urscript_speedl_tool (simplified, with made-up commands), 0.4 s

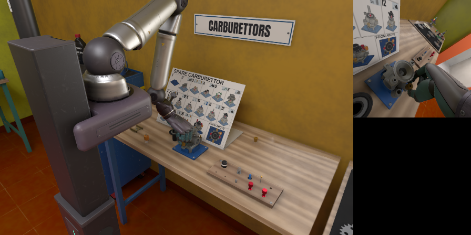R 19 591 848, 0 100 0, 90 0 -43, 3, tips 10 33 124, 21 57 126, 7 45 70, -10 42 62, -21 41 55. Base. Camera 657, -1 48 87, 100 2 0

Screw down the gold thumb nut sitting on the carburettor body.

speedl(in_tool([0.000, 0.000, 0.000, 0.00, 0.00, 0.00]), a=5)
rq_move(243)
set_thumb([-0.003, -0.036, 0.008])
set_index([-0.008, 0.035, 0.011])
set_middle([0.000, 0.000, 0.000])
set_ring([0.000, 0.000, 0.000])
set_little([0.000, 0.000, 0.000])
set_base([0.000, 0.000, 0.000])
